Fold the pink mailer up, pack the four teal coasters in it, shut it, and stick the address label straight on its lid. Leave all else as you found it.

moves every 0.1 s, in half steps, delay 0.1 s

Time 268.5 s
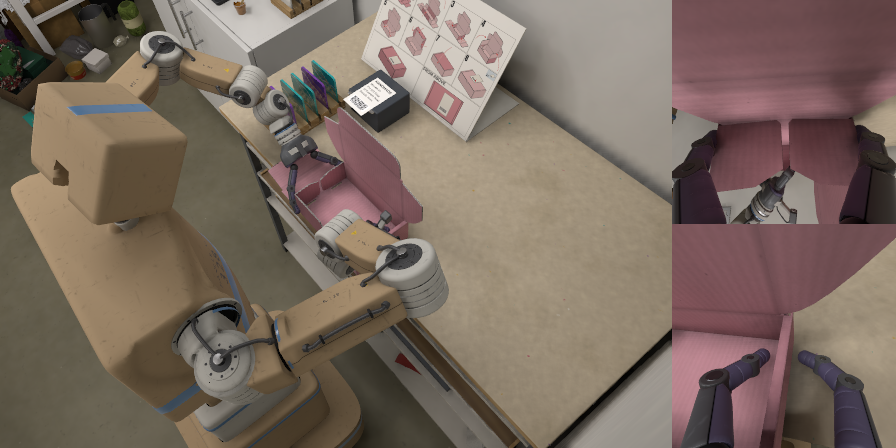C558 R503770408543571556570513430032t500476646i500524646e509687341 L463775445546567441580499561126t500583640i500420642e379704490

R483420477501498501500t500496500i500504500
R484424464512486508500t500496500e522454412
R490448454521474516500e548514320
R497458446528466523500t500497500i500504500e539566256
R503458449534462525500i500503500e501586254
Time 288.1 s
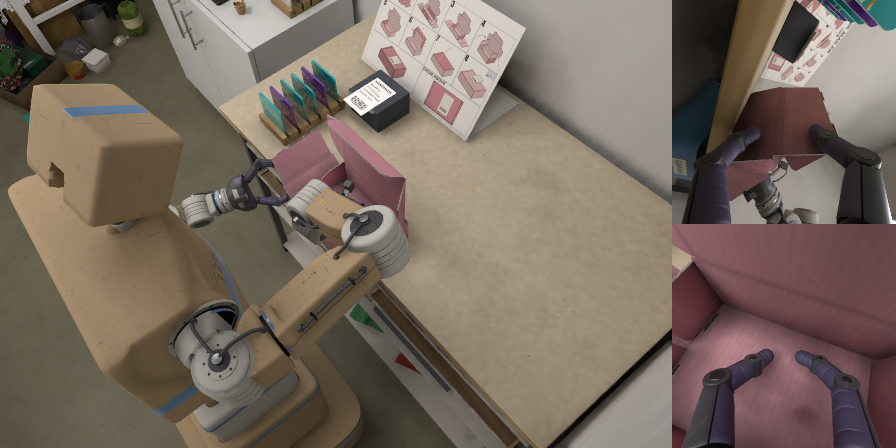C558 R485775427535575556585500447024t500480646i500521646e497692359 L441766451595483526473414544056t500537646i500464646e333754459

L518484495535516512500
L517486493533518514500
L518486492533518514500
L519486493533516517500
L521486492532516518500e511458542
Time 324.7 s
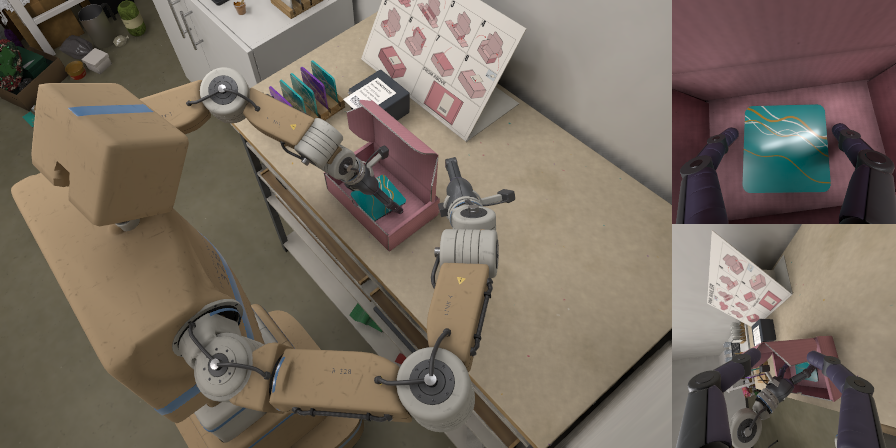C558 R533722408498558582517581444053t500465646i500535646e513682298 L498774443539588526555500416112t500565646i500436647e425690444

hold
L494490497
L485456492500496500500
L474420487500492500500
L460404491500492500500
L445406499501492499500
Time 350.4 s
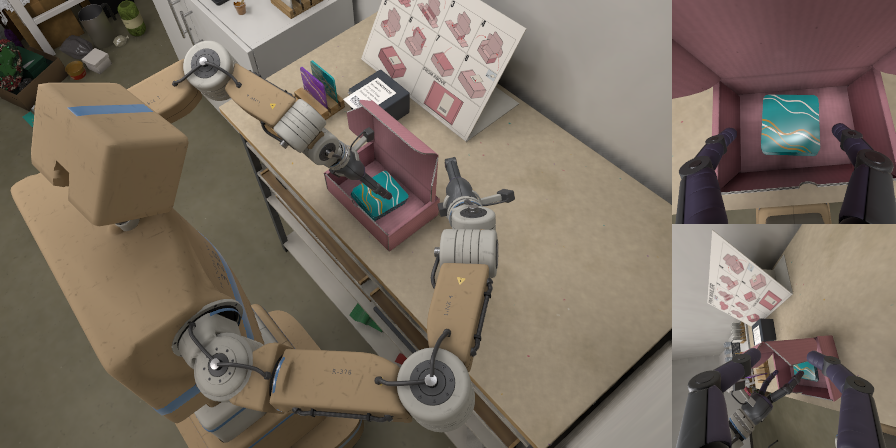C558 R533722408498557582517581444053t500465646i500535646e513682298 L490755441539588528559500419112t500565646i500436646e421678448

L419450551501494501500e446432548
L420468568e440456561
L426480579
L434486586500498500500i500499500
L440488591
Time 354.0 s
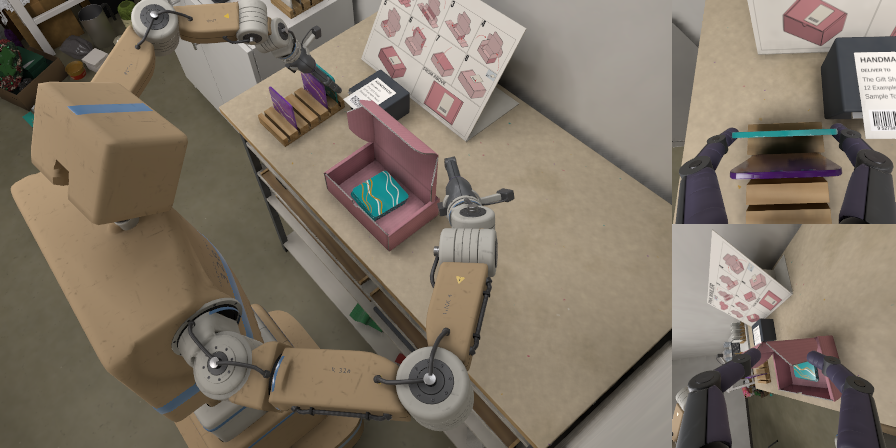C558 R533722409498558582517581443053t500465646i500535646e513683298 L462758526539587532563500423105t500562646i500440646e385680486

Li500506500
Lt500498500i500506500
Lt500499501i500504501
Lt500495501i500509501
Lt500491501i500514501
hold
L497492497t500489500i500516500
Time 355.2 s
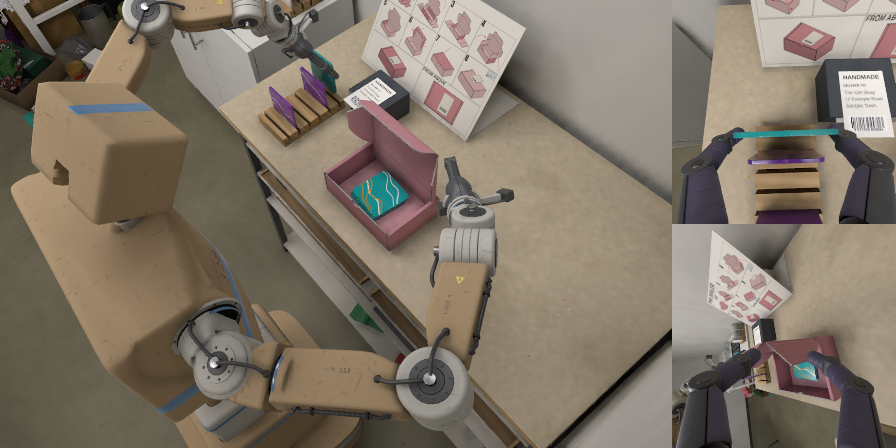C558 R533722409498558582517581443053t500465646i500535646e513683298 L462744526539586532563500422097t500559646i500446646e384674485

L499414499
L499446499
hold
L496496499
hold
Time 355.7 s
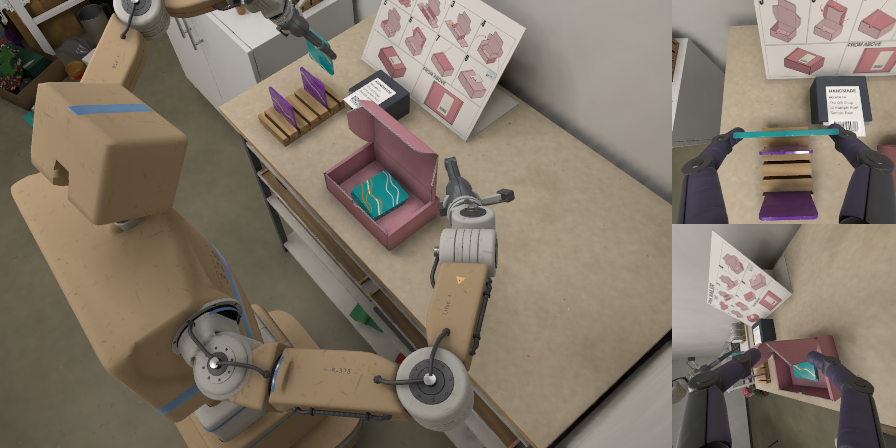C558 R533722408498558582517581443053t500465646i500535646e513683298 L462731526539587532563500423097t500559646i500446646e384666481

L495498490
L486498455500502500500
L477498418499504501500
L472496400499506501500
L477498396499506501500
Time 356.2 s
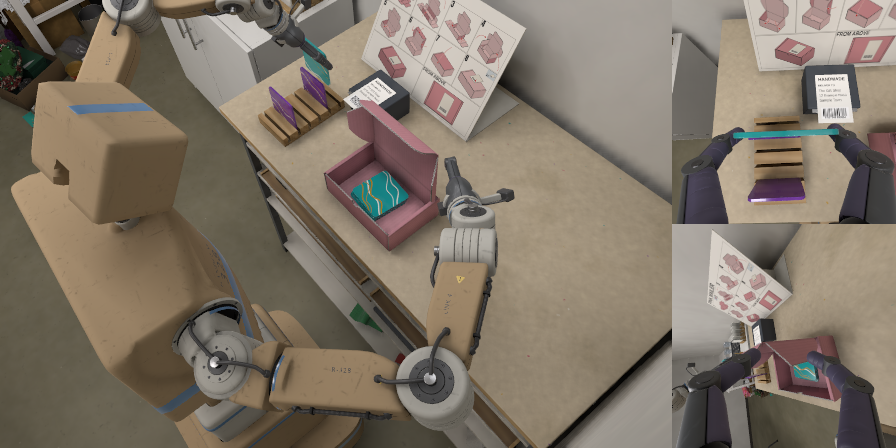C558 R533722409498558582517581443053t500465646i500535646e513683298 L459731515539587531562500421097t500559646i500446646e380664483

L486500393499506501500
L494500393499508501500e511480485
L503500392499508501500
L511500392497506503500
L520502394497506503500
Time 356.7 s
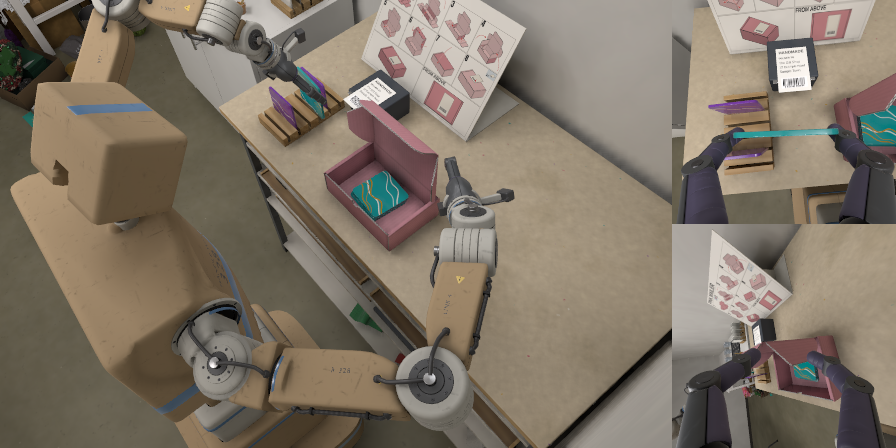C558 R533722408498558582517581443053t500465646i500535646e513683298 L458731488540587529557501418097t500559646i500446646e378659481

L530502395
L540502402
L549502407
L555504409497500500500
L555508409
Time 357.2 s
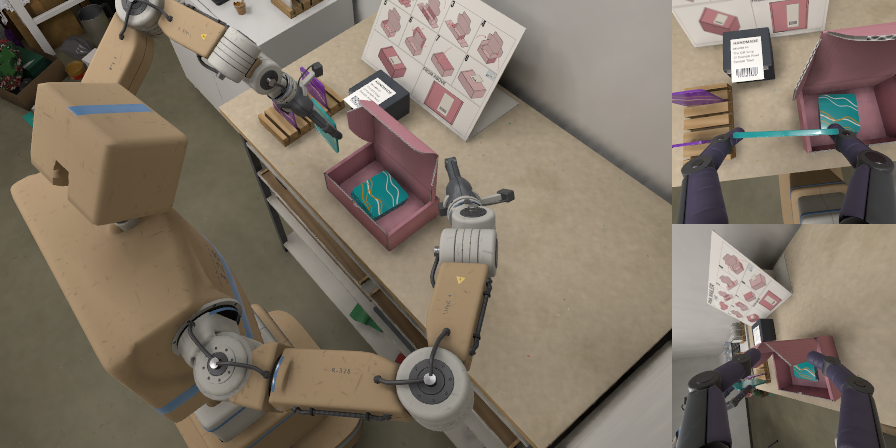C558 R533722408498558582517581443053t500465646i500535646e513683298 L469732462540588527555501417097t500559646i500446646e394656470

L552510412499502501500
L552514412
L544528416
L536548424499500499500
L521572449e543542458
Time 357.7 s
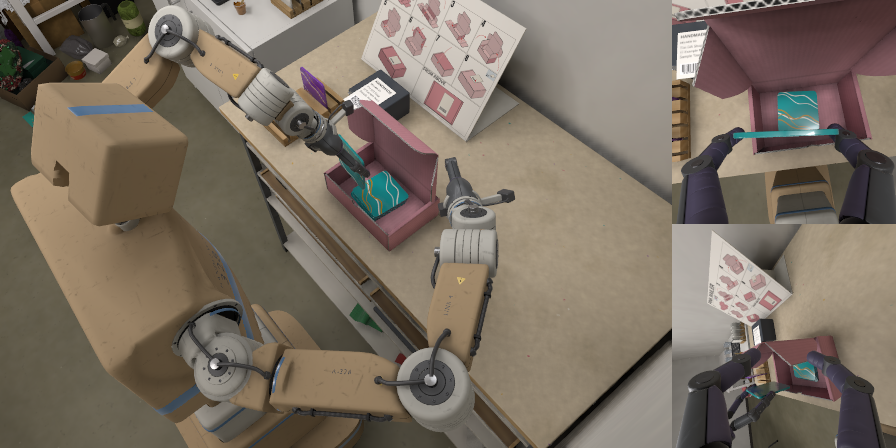C558 R533722408498558582517581443053t500465646i500535646e513682298 L483738439539588526555501416097t500559646i500446646e412659451

L509586475
L507570498
L512540511
L524520519
L532514524
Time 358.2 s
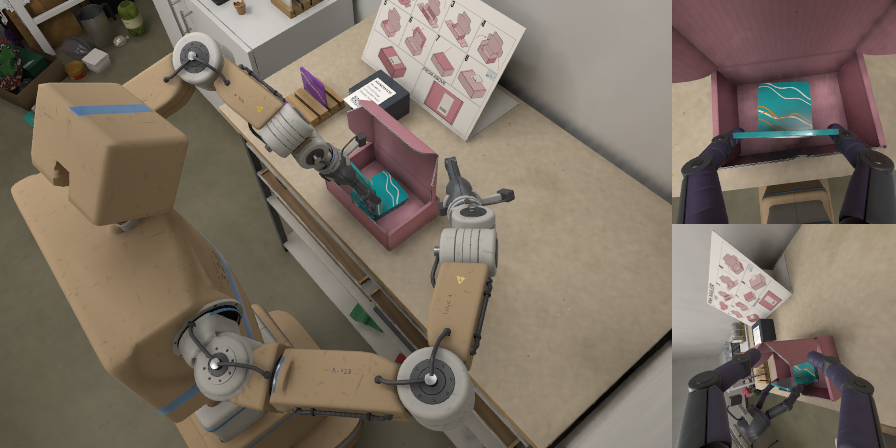C558 R533722409498558582517581443053t500465646i500535646e513682298 L488755436539589526555500416097t500559646i500446646e420670445

L535514526
L532520524
L529530521
L525538520
L521538516
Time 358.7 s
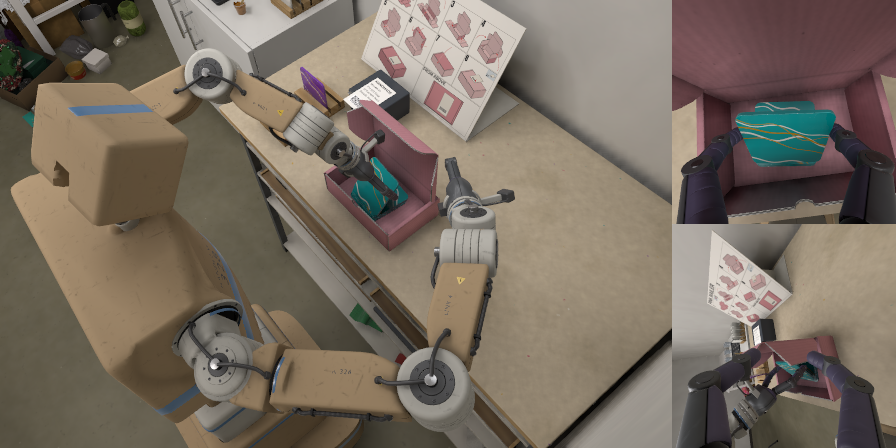C558 R533722408498558582517581443053t500465646i500535646e513682298 L497761442539589525555500416097t500559646i500446646e423677443

L513540512
L509544508e511554494
L503544505t500492501i500511501e508552497
L499528504t500497500i500504500e504536501
Lt500501500i500499500
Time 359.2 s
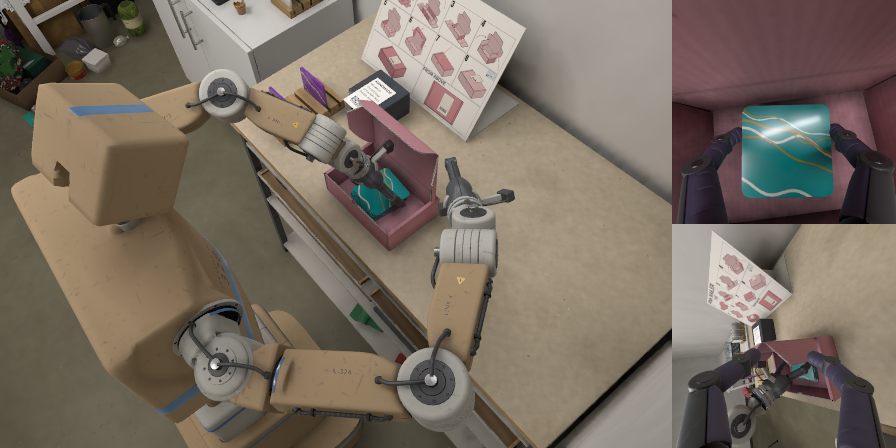C558 R533722408498558582517581443053t500465646i500535646e513682298 L501773444539589526555500416097t500559646i500446646e426688441

Lt500503500i500497500
Lt500505500i500495500
Lt500507500i500491500
Lt500503500i500493500
Lt500499500
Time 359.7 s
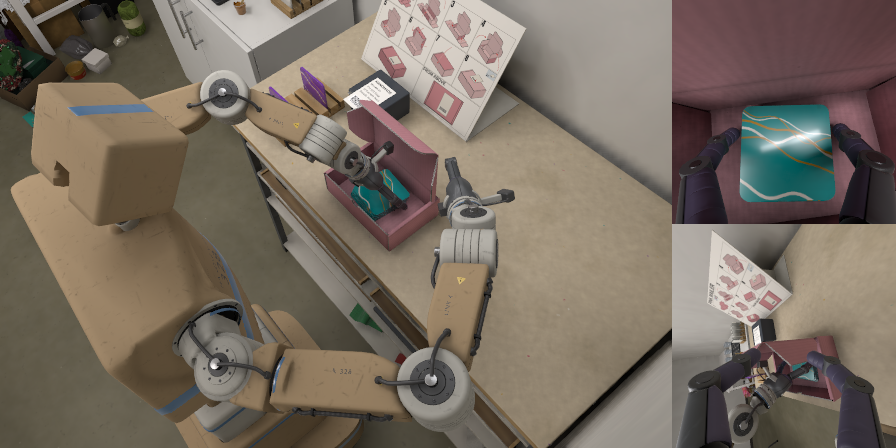C558 R533722408498558582517581444053t500465646i500535646e513682298 L501773445539588526555500416112t500566646i500438646e426689442

Lt500498500i500499500
hold
L493492496
L475460486500496500500
L455424476501492499500
L438406479503496497500
L429406493504502496500t500501500i500499500
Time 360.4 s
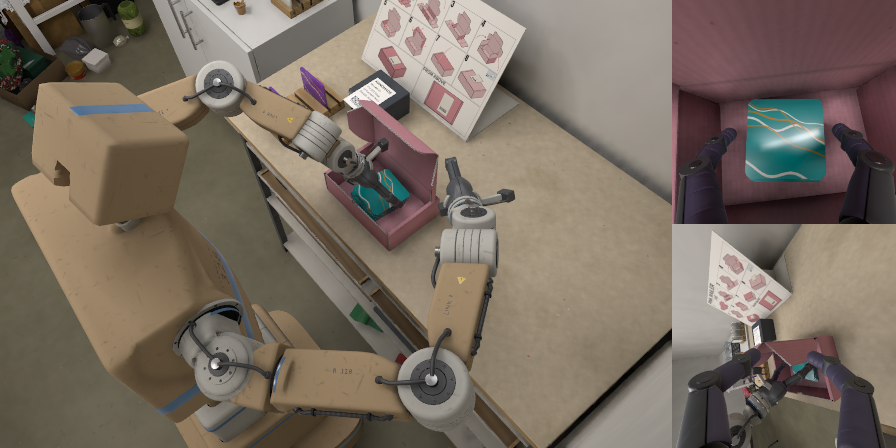C558 R533722408498558582517581444053t500465646i500535646e513682298 L497766442539588527557500418113t500565646i500436646e424683444

L424416513503506494500
L419426530501508493500t500502500i500498500
L416444551500512492500
L417460568499514489500t500502500i500498500
L421472582499514489500
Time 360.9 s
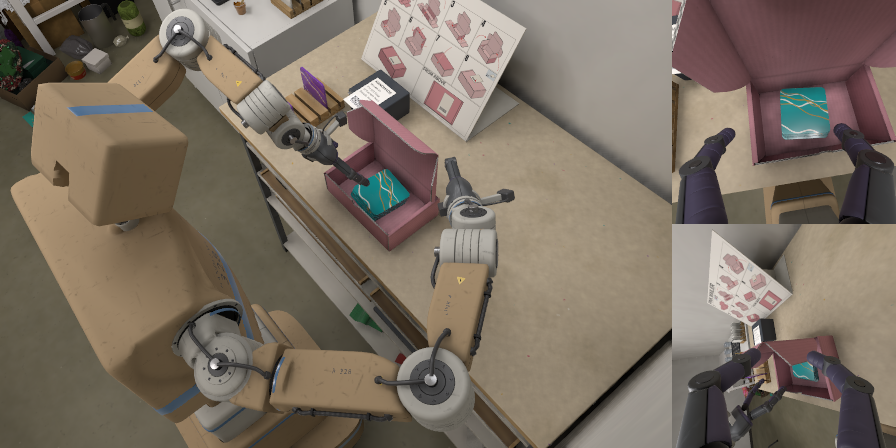C558 R533722408498557582517581444053t500465646i500535646e513682298 L478746446547584526552498414117t500567646i500434646e409667462

L428478589498514490500t500502500i500497500
L437482594498518490500i500498500
L449486599499524489500t500503500i500497500
L474492601504538487500e370552561
L500494605509552487500t500502500i500498500
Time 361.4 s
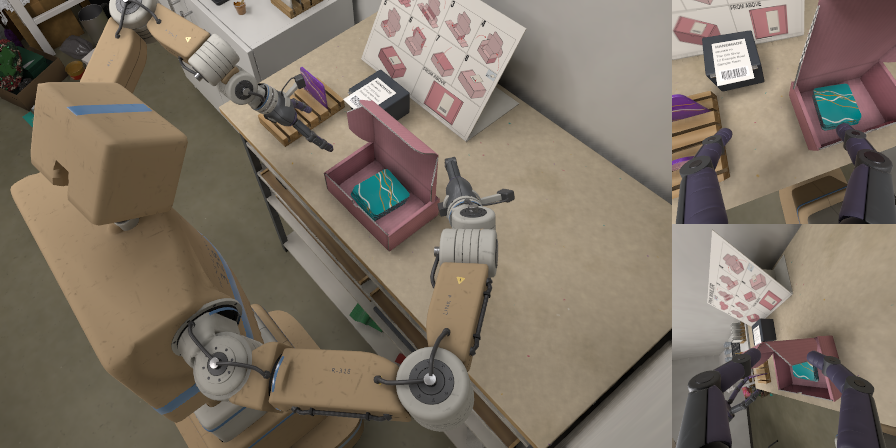C558 R533722408498558582517581444053t500465646i500535646e513683298 L462740469559579517537492407124t500570646i500430646e377671486

L528494603512558487500
L548494597512554487500t500502500i500498500
L555498579511544488500e534500495
L553498564509536490500e560464481
L545494554508530491500e569458474
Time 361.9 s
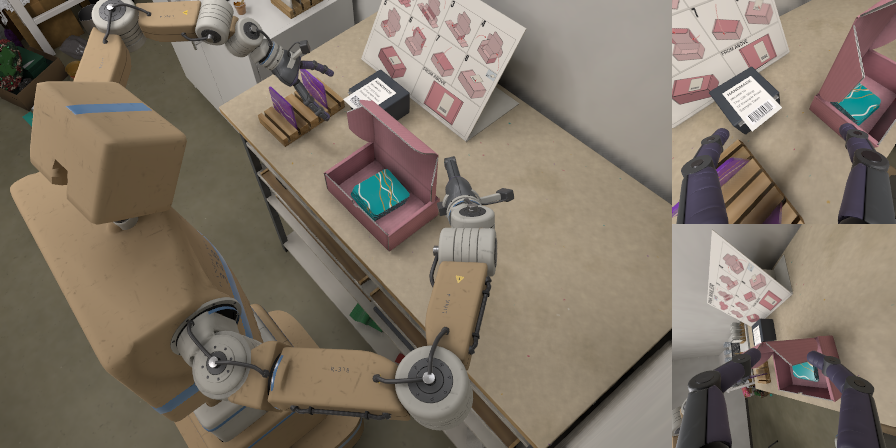C558 R533722409498558582517581443053t500465646i500535646e513682298 L469740494569572493492498400126t500574646i500427646e366680492

L526492534507518495500e550476480
hold
L499496499501500499500
L497498497
R496498502 L501498496
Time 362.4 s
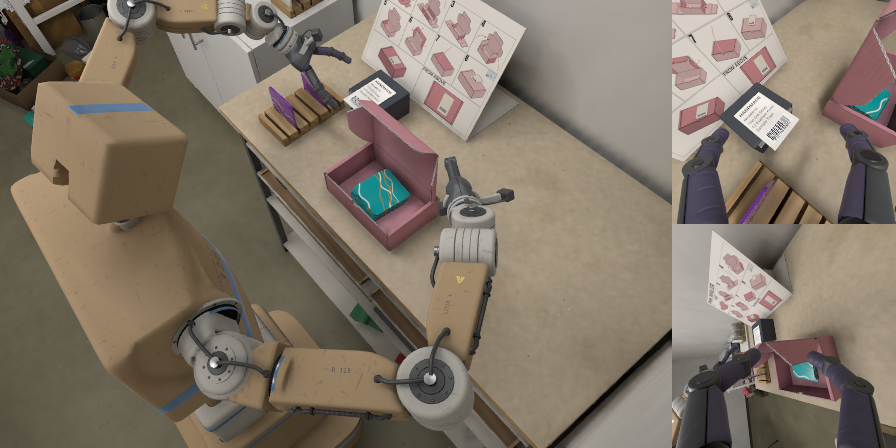C558 R533722409498558582517581443053t500465646i500535646e513682298 L476739501570570486478503403126t500574646i500427646e374674488

R488498519499500501500 L516498479
R477498538 L529496462
R471498547497502503500 L536496454
R469498547 L536496457
R471502538501498496500 L529496462
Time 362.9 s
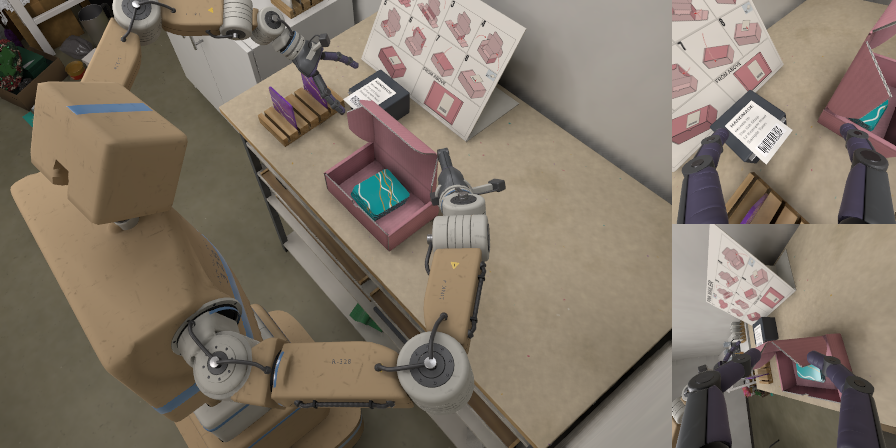C558 R529723415498559581515580442053t500465646i500535646e514682304 L481739495570570486478503403126t500574646i500427646e379673487

R472506526505494491500 L522496466
R474510514508496497500 L511496470
R476512506512500505500 L504498471
R477510501513504512500 L500498473
R476510497516504512500 L498500472
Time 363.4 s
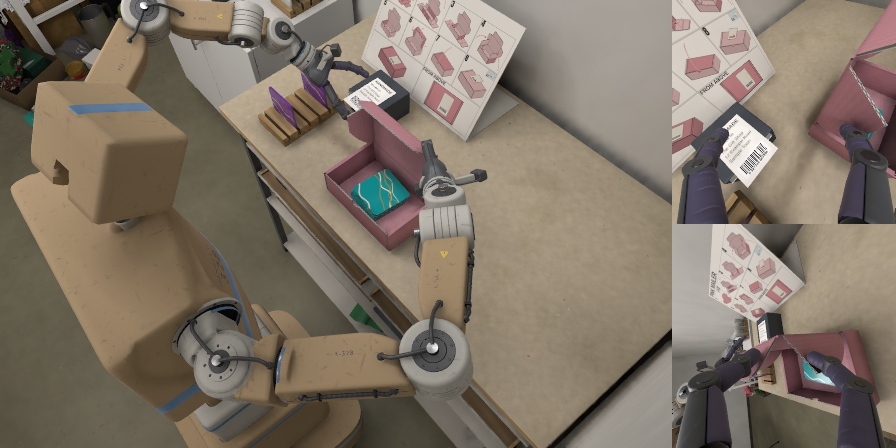C558 R523725422497555584517583446053t500465646i500535646e515684308 L487739487570570486478503403126t500573646i500427646e383673485

R471514493522500506500i500500501 L494504471
R465520488527494497500 L491508471t500501500
R464522484528490490500 L489512474
R465522482525486485500 L487514478
R466524481523484478500e494534473 L485516481
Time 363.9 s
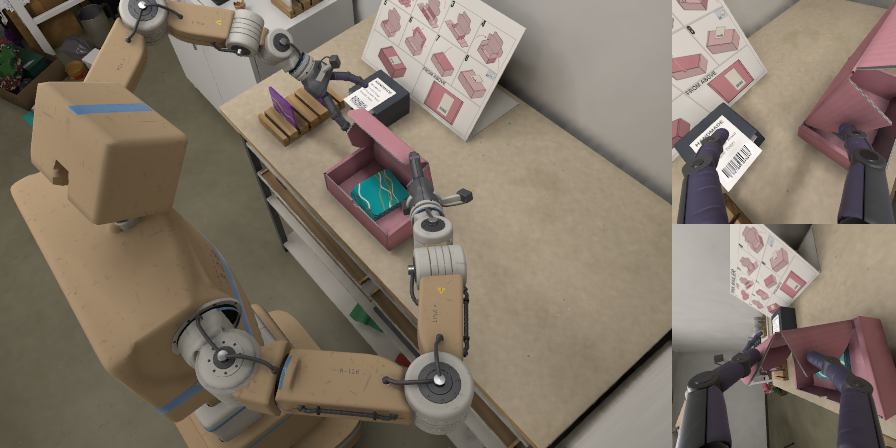C558 R516729420494538592516592463054t500464646i500535647e515695299 L486742480570570486478503403126t500572646i500427646e382672485

R468526479521484476500 L485518484t500502500
R471528479519482476500 L485518487t500502499
R474528482517482475500 L485518489t500502499
R475532483516482474500 L485520489
R478532483513480474500 L487522491t500502499
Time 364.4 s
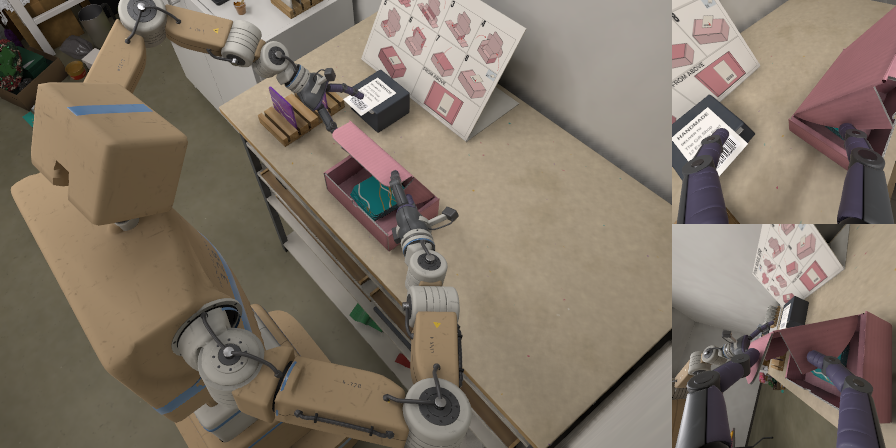C558 R509735415487523596539591484055t500464646i500535647e513703293 L483747477570570486478503403126t500573646i500427646e381674486

R479534484511480472500t500502500i500500499 L488522492
R482534484510480471500 L487522496
R490530481504484471500 L483518504
R497522476498490472500 L481514512
R501510484498496482500i500499500 L486506512
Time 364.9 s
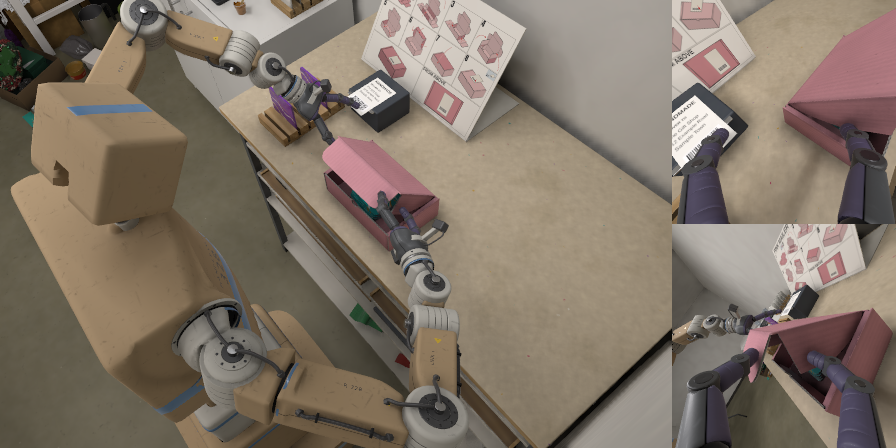C558 R504744410476519595561579500056t500463646i500535646e512708291 L479753476570570486478503403126t500574646i500427646e379678488

R500504492t500505499i500494500 Lt500501500
Rt500508499i500490499 L497498500t500499501
Rt500502500i500501501
Ri500505501
hold
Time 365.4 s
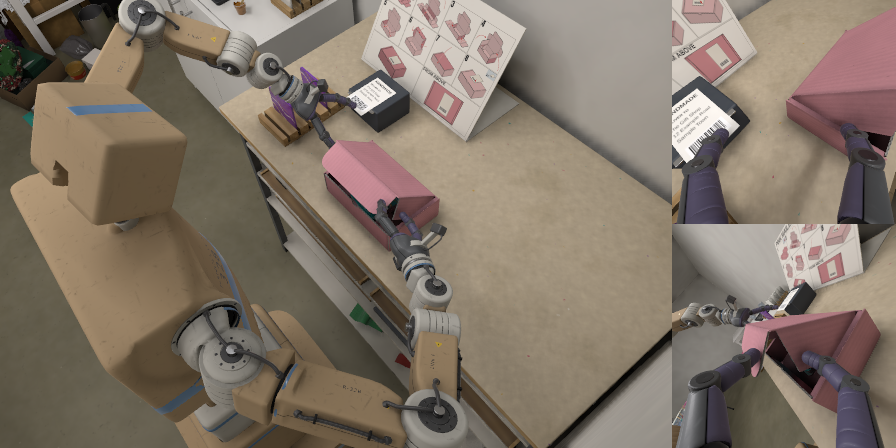C558 R505745408476522595567574500048t500464646i500529646e512707290 L478754477570570486478503403126t500574646i500427646e378679488

L500494500499502499500
L507484504489510501500
L517474508477520501500
Rt500502499 L522470509470524500500
L520474507470526500500
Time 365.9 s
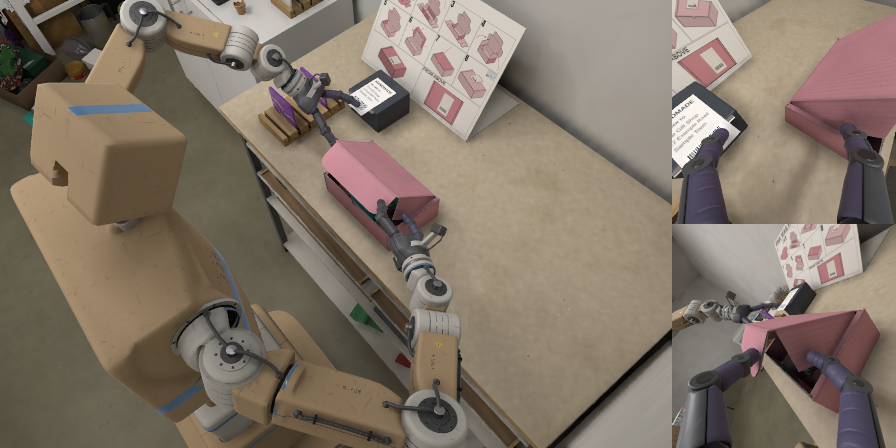C558 R505745408476522595567574500055t500463646i500535647e512707290 L480752478569568476471495404126t500574646i500427646e379680488

Rt500503499 L517480505469526502500
L514488499467522500500
Rt500503500 L511494494465512500500
L509500487463500502500
L510502480461494505500
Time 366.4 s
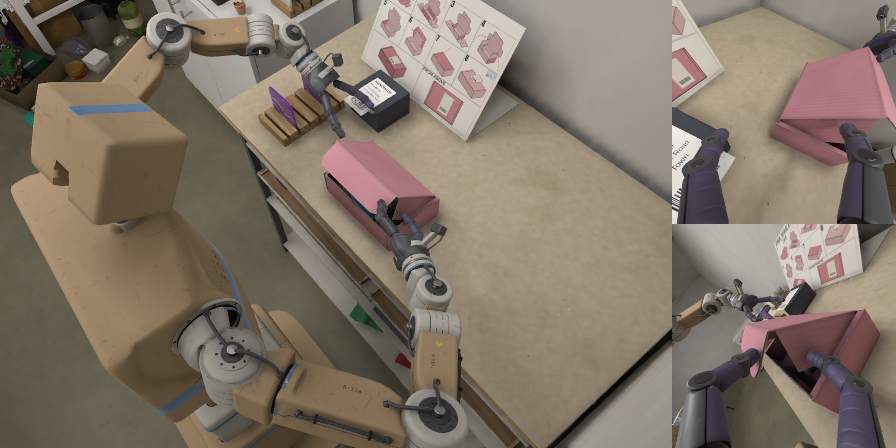C558 R505745408476522595567574500055t500463646i500535647e512707290 L485747478561557445454469417126t500574646i500427646e389690486

Rt500504500 L511502472461494505500
L512504468466490505500
L516506461472486507500
L521512452484476512500
R499496499499500499500i500499500 L522518442494472516500e488490508
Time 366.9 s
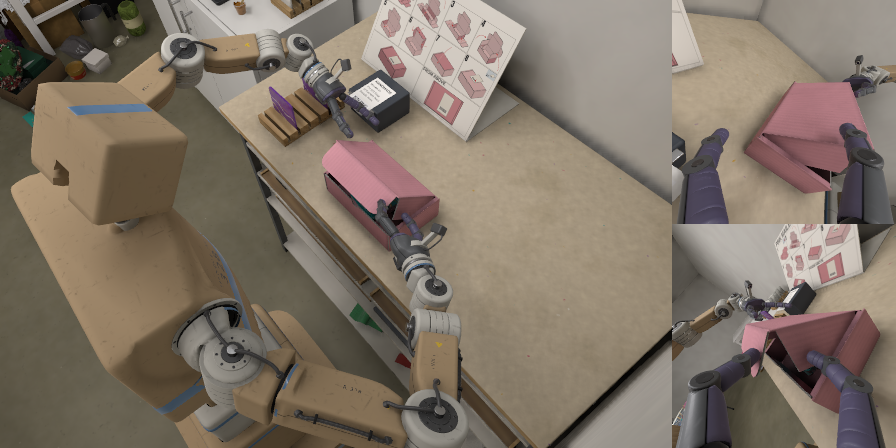C558 R505745408476522595567574500054t500464646i500535647e512707290 L489749471563541434462442428126t500574646i500427646e392702484

R500484492491502492500t500505499i500493499 L512516441495478512500
R498472485482504487500t500510498i500486497 L503512452493490505500
R496464483478504483500t500516496i500477494 L497506470494498500500
R495466485476504484500t500515496i500479494
R492470490474510490500t500505499i500492498
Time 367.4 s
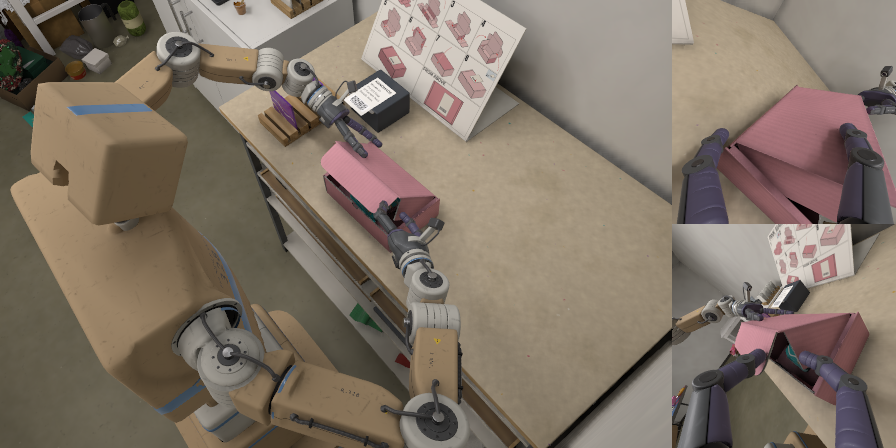C558 R505741406480533592572568491031t500474644i500521644e511700287 L493753459569542441478434428126t500574646i500427646e389702486

R488470495470516497500t500495503i500510504
R484470499466520505500i500514506 Lt500499500
R483470501464524508500i500508504
R480474501462524509500t500502500i500497500e506426562
R479476503462524509500t500504500i500497500e502422569 Lt500499500
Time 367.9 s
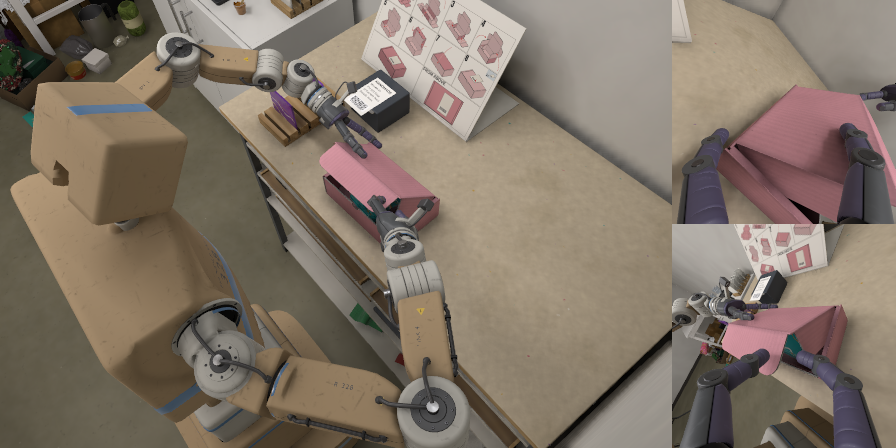C558 R503735404493557582570562463032t500475646i500523646e512688292 L493753459569542440478434428126t500574646i500427646e389702486

R478480504462526509500t500502500i500499500e496424580
R475480507466526507500t500505499i500492498e489428584 Lt500499500
R466484517476518503500t500504500i500498500e485442580
R455484535489510498500t500504499i500494498
R444488557495506493500t500511496i500484494
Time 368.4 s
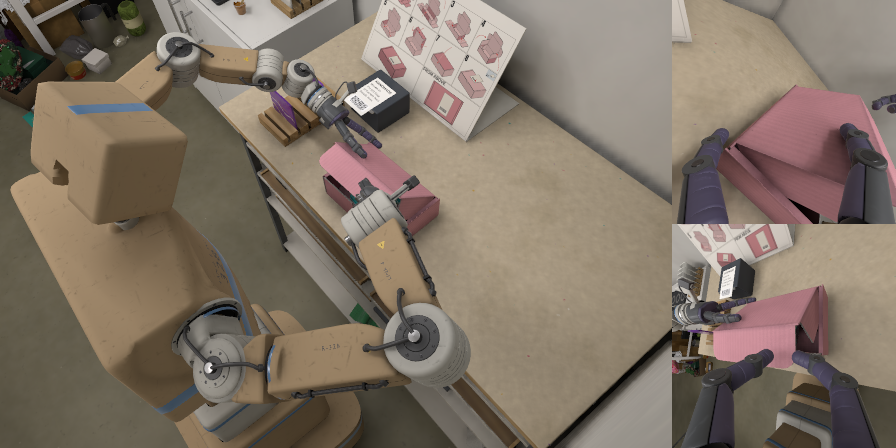C558 R497731406504578563555551434019t500481645i500516645e511669310 L493753459569542440478434428126t500574646i500427646e389702486

R435490573498504493500t500503501i500498501
R433494577500502494500i500502503
R437498570t500499503i500503504
R437502567501500499500t500503501
R441506565t500505498i500492497e456496582
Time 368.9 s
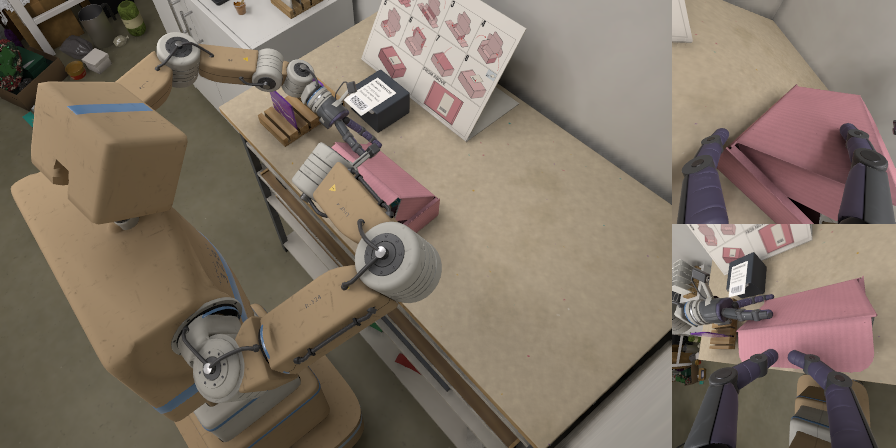C558 R482730423509579560555546431010t500485646i500512646e502662336 L492753459569542440478434428126t500574646i500427646e389702486

R443510564t500505500i500495500
R448510558t500504500i500496500 Lt500499501
R466508534t500503501i500498501
R488500511t500503500
Rt500510495i500486493 Lt500498501
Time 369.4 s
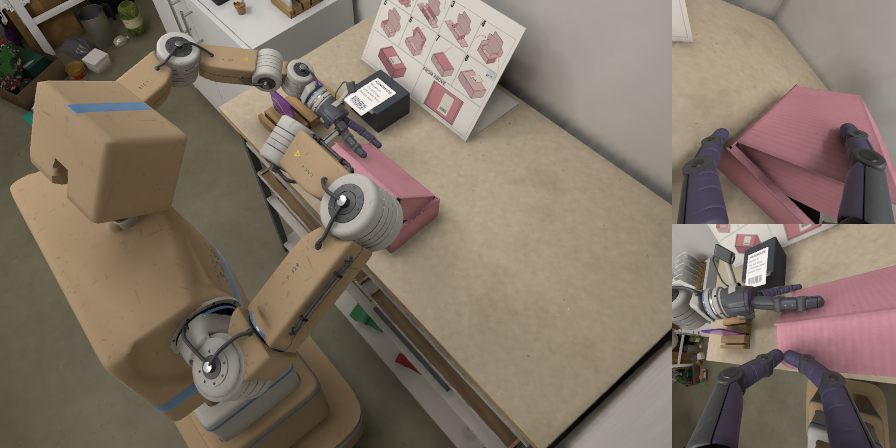C558 R468732439510579560555546431000t500492646i500507646e491662354 L492753459569542440478434428126t500574646i500427646e389702486

R501496496t500518490i500473484
Rt500520489i500471482
Rt500512494i500481490
R500498497t500505497i500491495 Lt500499500
R501498496t500500499i500498499
Rt500500499
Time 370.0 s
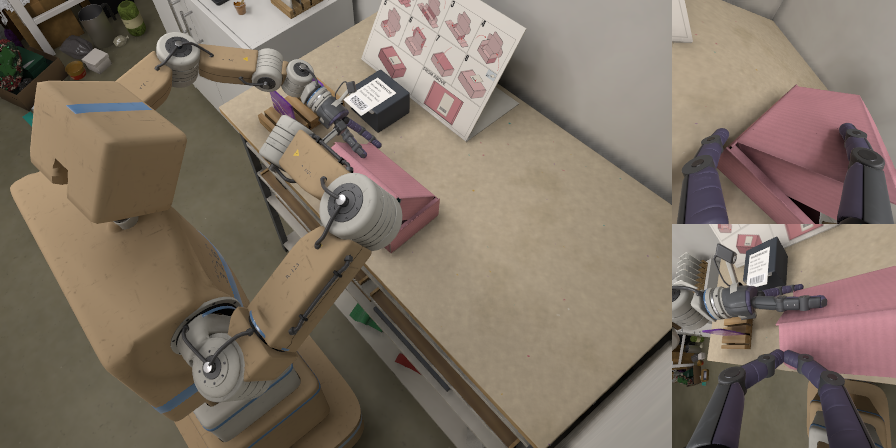C558 R469732439510579561556546431000t500493645i500505646e491662354 L492753459569542440478434428126t500574646i500427646e389702486

Ri500498499
hold
R500498497
R501500493500498500500 L497498492500498500500
R501502484500496500500 L492498485499494499500
R499510483500494500500 L489498482
R498520487i500497499 L492496485501500499500
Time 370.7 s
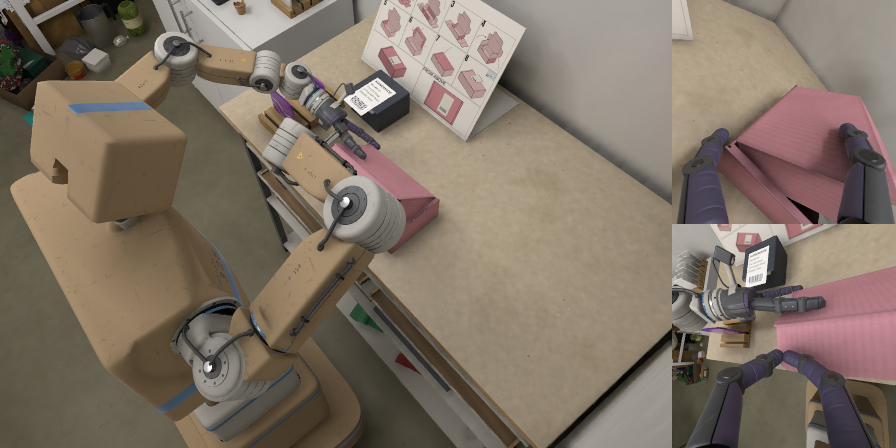C558 R469733438508579561557547432000t500492645i500506646e493663353 L491753458570541442480433428126t500573646i500427646e388702486

R497528492 L497498492504502498500
R495530493 L497500495505504497500
R497530495 L497500495506504500500
R500530497 L497500495506502500500
R501532499 L498502496506502500500t500501500
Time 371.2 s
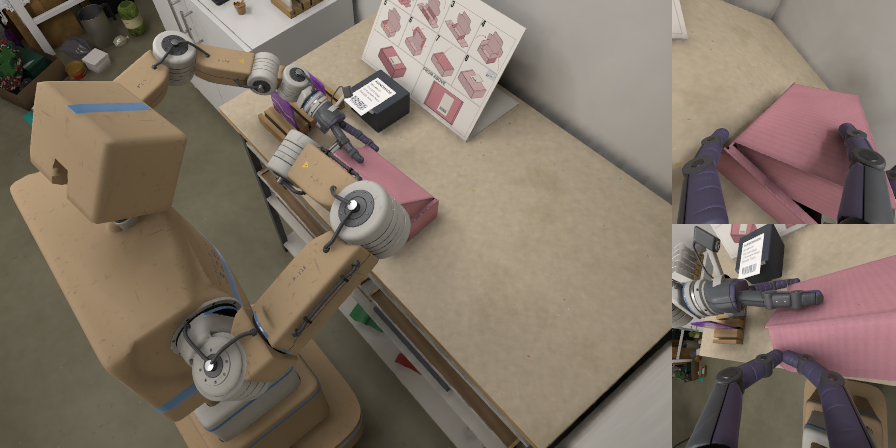C558 R468741436508579561558546433000t500491645i500505645e494667353 L490753456569542441477436427126t500573646i500427646e387701487

R504534501 L497502497506504500500
R509530505i500499500 L498502496
R512528508 L498502496504502498500i500501501
R513524509 L498502496504502498500
R515520511t500502499 L497502495503502500500
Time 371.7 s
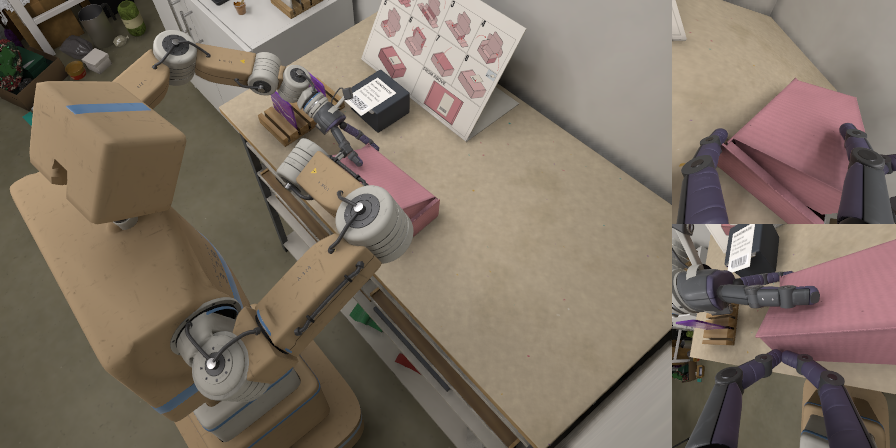C558 R470749438507579561558546433000t500491645i500504645e496673355 L490755456568544442475439425126t500574646i500425646e388701486

R513518509 L497504495504504501500i500504502
R509524502t500511495i500488493 L495508493509506502500
R503526497t500519490i500475484 L497512492510506504500i500505502
R495526493t500523487i500470479 L495512490510506504500i500505502
R489518488i500470480 L495514490511508502500i500505502
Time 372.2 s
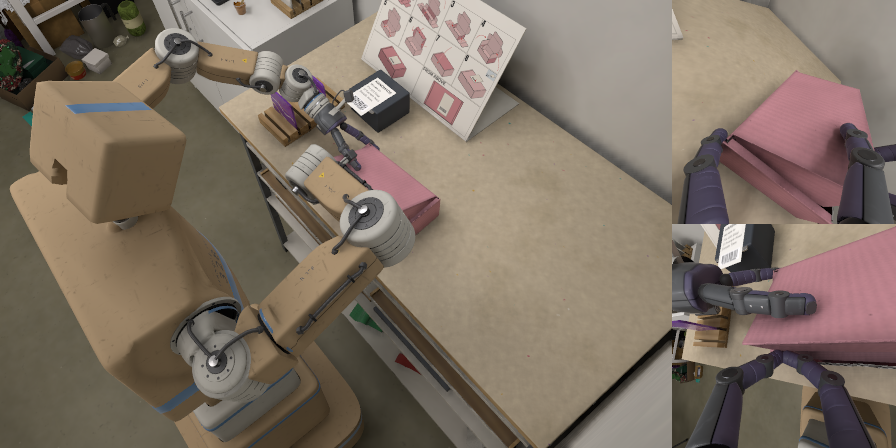C558 R471755439507579561558546433000t500493644i500504645e497677356 L490757456565549442472444422126t500575646i500425646e389699486

R485504481t500499502i500501502 L497514492514506502500i500505502
R492486464t500500502 L497516492516506503500t500498500i500506502
R508472440t500501501e519474464 L495518490516508503500
R529466429t500506497i500490495e531470442 L495518490517508502500t500496501
R549466434t500516492i500476487e538476424 L494518489519508503500t500495502
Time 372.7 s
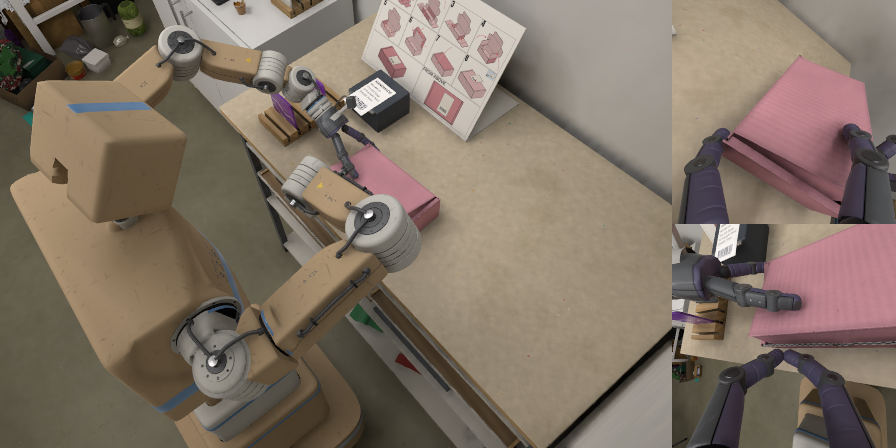C558 R470754430508579561558547433000t500492646i500506647e499676353 L489761455561557445468454417126t500577645i500427647e392696484

R563468441t500523486i500466477 L494518492519508503500t500495502
R571474448t500523486i500466477 L494518492520508502500t500495502
R574478454 L494514492517504499500t500495502
R577482456t500519489i500471481 L495508493508502500500
R573484469500496497500t500512493i500479488 L493484507
